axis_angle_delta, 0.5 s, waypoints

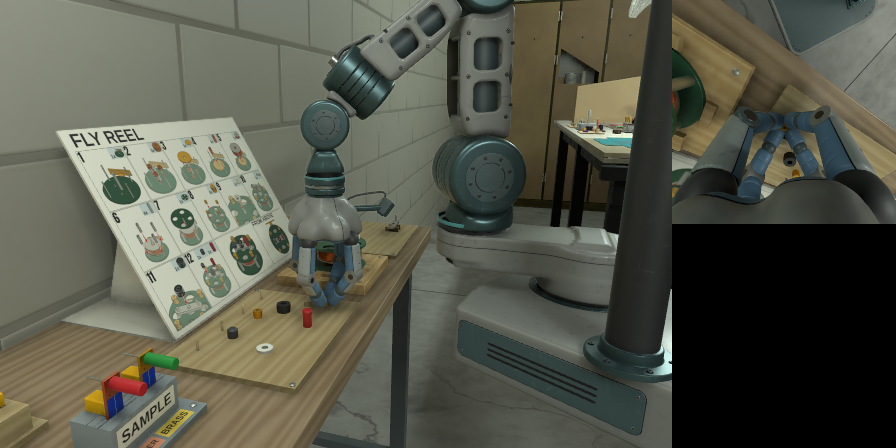R 341 263 18, 0 0 -100, -33 94 0, 8, tips 0 -12 157, 14 0 157, 0 15 156, -14 0 157. Base. Camera -233 713 317, 75 -62 -25, -64 -77 -1

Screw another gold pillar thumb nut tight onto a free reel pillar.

position: 2.1 -3.2 6.9; rotation: -0.01 0.01 1.00 7.5; gripper: 0.0; thumb: 0.0 0.7 -0.3; index: -1.0 0.0 -0.5; middle: 0.0 -1.0 -0.5; ring: 1.0 0.0 -0.5
base: 0.0 0.0 0.0
